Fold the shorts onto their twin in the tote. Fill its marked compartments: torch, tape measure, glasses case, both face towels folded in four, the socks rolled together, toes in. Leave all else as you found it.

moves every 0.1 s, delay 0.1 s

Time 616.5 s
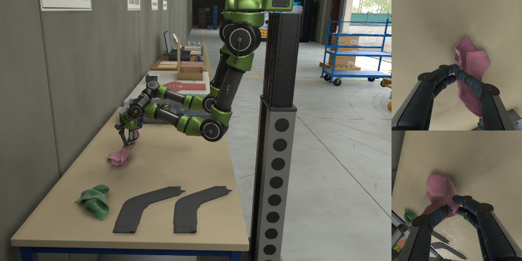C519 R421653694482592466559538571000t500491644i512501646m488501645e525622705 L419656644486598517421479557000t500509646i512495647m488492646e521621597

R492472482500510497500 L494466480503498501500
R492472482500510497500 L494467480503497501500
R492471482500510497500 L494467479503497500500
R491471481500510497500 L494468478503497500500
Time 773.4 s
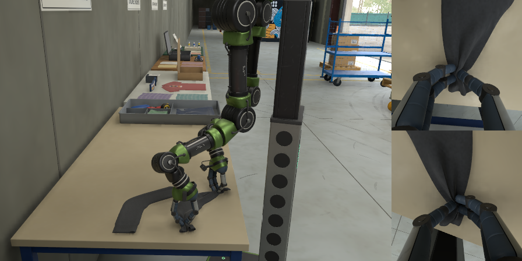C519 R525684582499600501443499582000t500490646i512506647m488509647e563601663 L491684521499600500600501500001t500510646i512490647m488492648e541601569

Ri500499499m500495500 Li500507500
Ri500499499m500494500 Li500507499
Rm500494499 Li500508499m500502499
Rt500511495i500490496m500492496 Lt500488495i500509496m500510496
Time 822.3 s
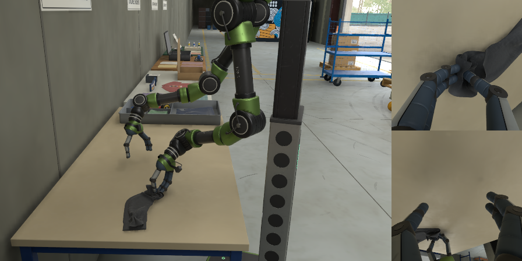C519 R433668644518597484568500574110t500436645i512563647m488563647e517588667 L464683577476594477430467436007t500521646i512498647m488496648e547599549

Lt500471485i500522487m500520487
hold
Lm500518489
Lt500475487
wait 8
L501498499502500499500
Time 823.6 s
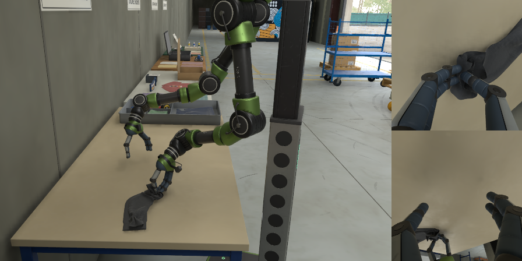C519 R433668644518597484568500574110t500436645i512563647m488563647e517588667 L464683577476594477430467436000t500515644i512501646m488500645e547599549

L500496499503500498500
L500493498504500496500
L499490498506500494500
L498486497508500492500
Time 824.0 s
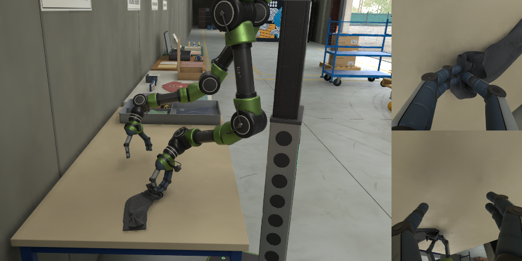C519 R433668644518597484568500574110t500436645i512563647m488563647e517588667 L464682577478596480429471436000t500515644i512501646m488500645e548599548

L497484496510500490500
L496483495511500488500
L495483495512500488500
L495483494513500488500
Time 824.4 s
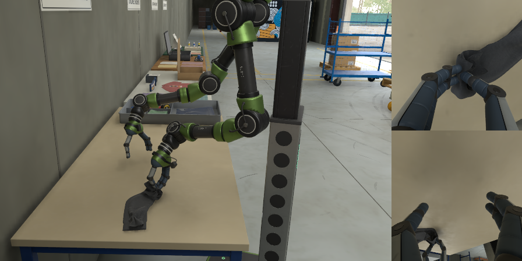C519 R433668644518597484568500574110t500436645i512563647m488563647e517588667 L463678576491599490427486433000t500514643i512501646m488500645e552599550

L494484494513500488500
L494486493513500487500
L493488493513500487500
L493490493512500489500
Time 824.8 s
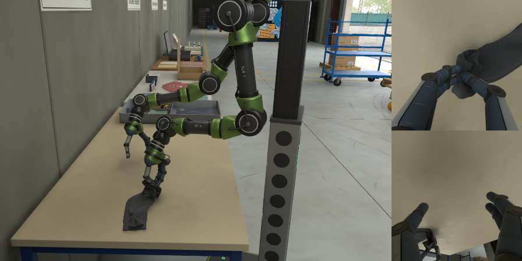C519 R433668644518597484568500574110t500436645i512563647m488563647e517588667 L461673574506600505426507433000t500514643i512501646m488500645e552599555

L494492494510500490500
L496494495507500492500
L498496496505500494500
L499497498503500497500
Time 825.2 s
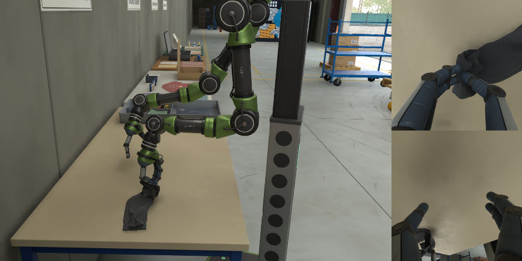C519 R433668644518597484568500574110t500436645i512563647m488563647e517588667 L459670572517597515428523434000t500514643i512501646m488500645e547600560

hold
hold
hold
R501499500500501500500 L499499498501500499500
R500499500500502500500 L498498497503500498500
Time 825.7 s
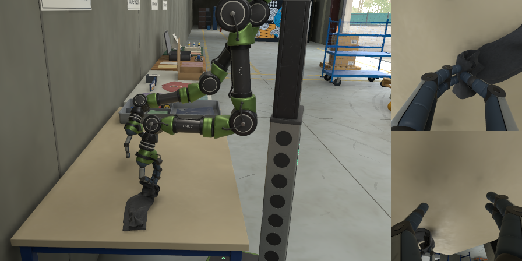C519 R433668644518597484568500574110t500436645i512563647m488563647e517588667 L458670572519597517429525435000t500514643i512501646m488500645e545601560

R499499499500503500500 L495497494504499496500
R498499498500504500500 L494496493506499495500
R498498497500505500500 L491495489507498493500
R497498496500506500500 L490495487509498491500
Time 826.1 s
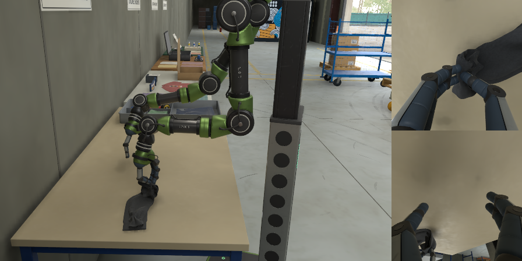C519 R432668643517597483570500571110t500436645i512563647m488563647e517588667 L457669570523595522430532436000t500514643i512501646m488500645e542601562

R496498496500506500500 L488495486511497490500
R496498495500507500500 L488497486511497489500
R496498495500507500500 L488498486511497490500
R496498495500507501500 L489500487511498490500
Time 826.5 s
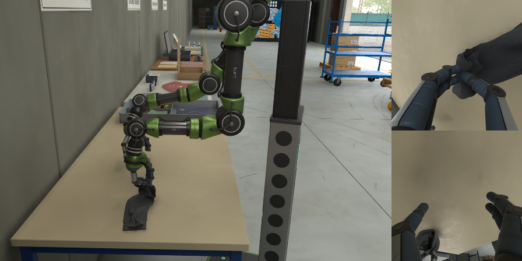C519 R430668642516597482575500566110t500436645i512563647m488563647e517588666 L453668566534588533437547438000t500514643i512501646m488500645e533602563

R496498495500507501500 L490501487511498490500
R496498495500507501500 L491503488511497490500
R496497495500507500500 L491505488511497490500
R496497495500507500500 L492508488512497490500
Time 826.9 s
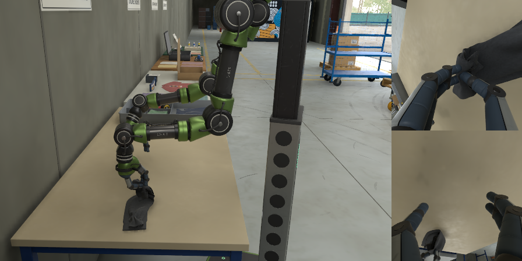C519 R429667640514597481580500560110t500436645i512563647m488563647e518588665 L449669562543579544446561443000t500514643i512501646m488500645e521601561

R496497494500507500500 L491509488512497490500
R495498494500507500500 L492510488512497490500
R495497493500508500500 L492511489511496491500
R495497492500509500500 L493512489510496492500
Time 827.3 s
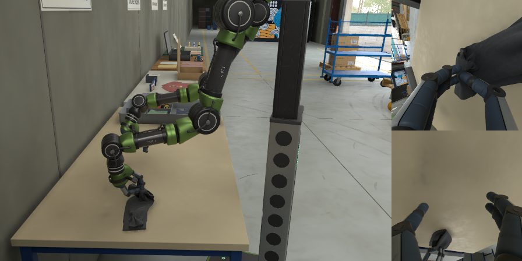C519 R427667638513597480585500553110t500436645i512563647m488563647e517588664 L446672559550566556456575451000t500514643i512501646m488500645e509599557

R495497493500508501500 L495512491509496493500
R496497494500507501500 L496511492507497495500
R497497496500505501500 L498509495506498496500
R499497497500504500500 L499506496504498497500
